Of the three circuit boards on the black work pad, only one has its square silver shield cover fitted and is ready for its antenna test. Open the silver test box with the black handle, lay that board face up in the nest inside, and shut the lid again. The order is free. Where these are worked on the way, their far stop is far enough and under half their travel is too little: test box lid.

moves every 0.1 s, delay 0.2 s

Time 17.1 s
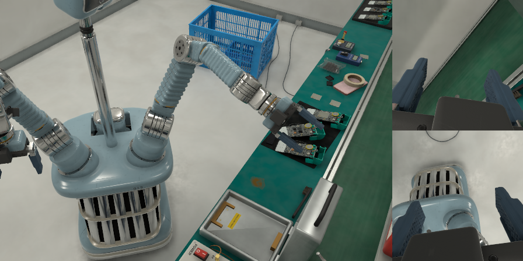C544 R384684398500600500402500479094e349657462 L583669421576535445445580475076e497660522

L517518546496489515500
L518518546495489515500
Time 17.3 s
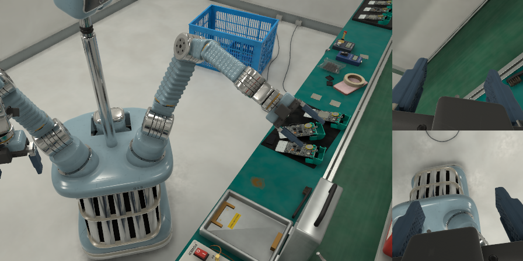C544 R384684398500600500402500479094e349657462 L586672429576540449441574469076e497660524

L518517547495488515500
L517517547496488515500
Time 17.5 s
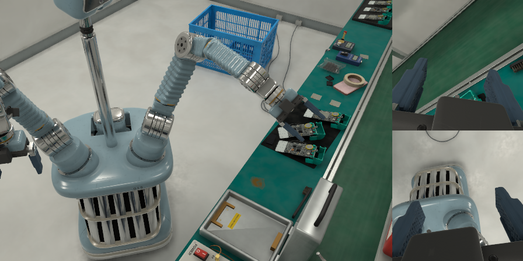C544 R384684398500600500402500479094e349657462 L591678440575548454435565460076e498662530

L517516546496488514500
L517516544496489514500
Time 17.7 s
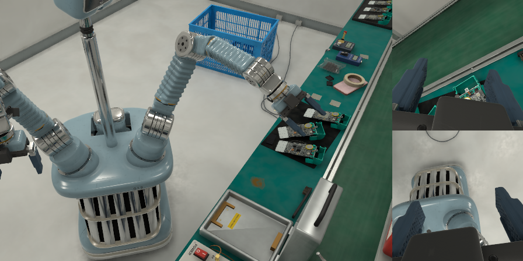C544 R384684398500600500402500479094e349657462 L595682450573554459432556452076e498663533

L517517545495489515500e507505507
L516517545495488515500
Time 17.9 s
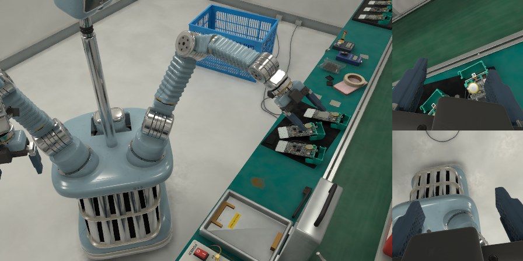C544 R384684398500600500402500479094e349657462 L598685459571560463431547445076e499664534

L515517545496488515500
L515516545496488514500
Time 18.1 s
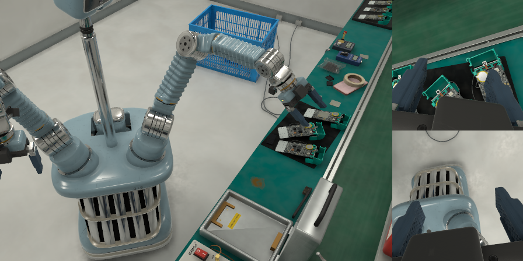C544 R384684398500600500402500479094e349657462 L601688466568565465431540440076e499664535

L515515546496489514500e512508502
L514515546495489514500
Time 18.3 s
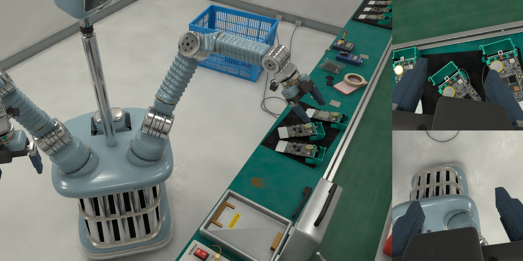C544 R384684398500600500402500479094e349657462 L605693477562572469433528431076e502666536

L513515545495489514500
L514514542496489514500
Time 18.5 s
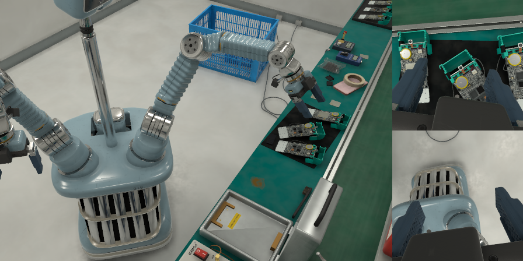C544 R384684398500600500402500479094e349657462 L608697487557577472436519425076e505668537

L514512537497490512500
L510509527498492509500
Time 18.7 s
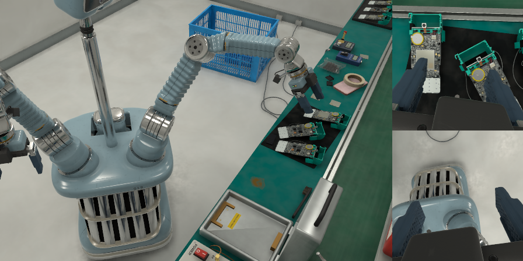C544 R384684398500600500402500479094e349657462 L611700496551582473441510420076e509671537

L506506520498495506500
L502502510499497503500
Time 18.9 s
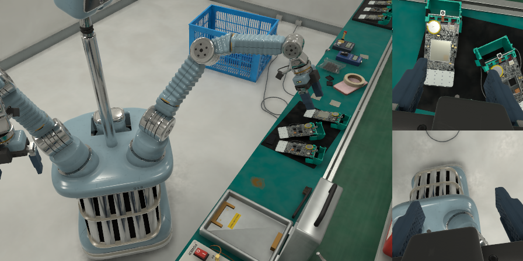C544 R384684398500600500402500479094e349657462 L614702501546585474445504417076e512673537

L501500505
hold
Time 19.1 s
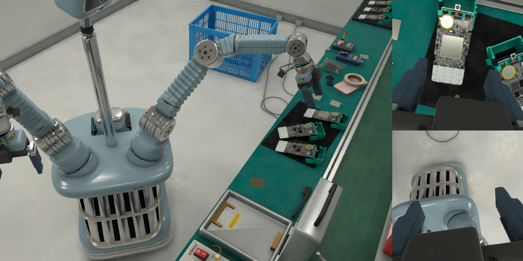C544 R384684398500600500402500479094e349657462 L615704505543587474448501415076e515675537

hold
hold
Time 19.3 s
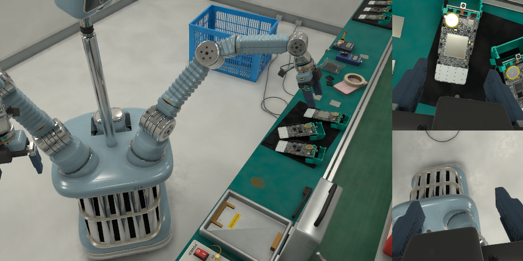C544 R384684398500600500402500479094e349657462 L615705507543587475449500414076e515676537

L509505495
L520514490
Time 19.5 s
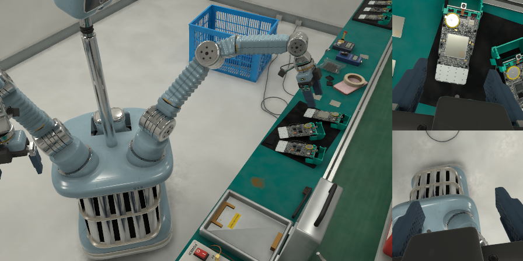C544 R384684398500600500402500479094e349657462 L616705507543587475449500414076e515676537

L526520487
L525519488
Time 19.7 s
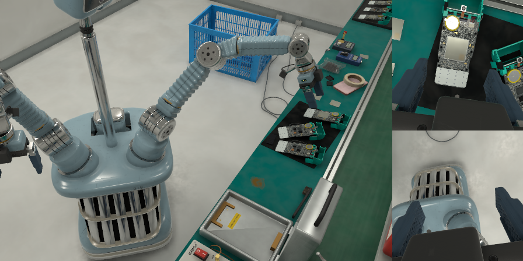C544 R384684398500600500402500479094e349657462 L618706505543587475449500414076e517677537

L519518490
L513517493
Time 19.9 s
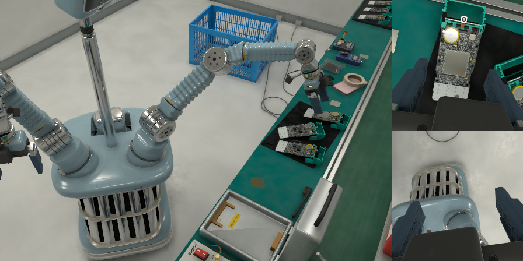C544 R384684398500600500402500479094e349657462 L624711503542587475449500414076e523681535

L507515497
L503512498
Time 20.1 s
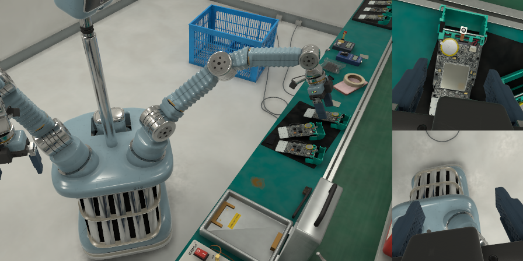C544 R384684398500600500402500479094e349657462 L628716500542587475449500414076e528686533

L501506500
hold
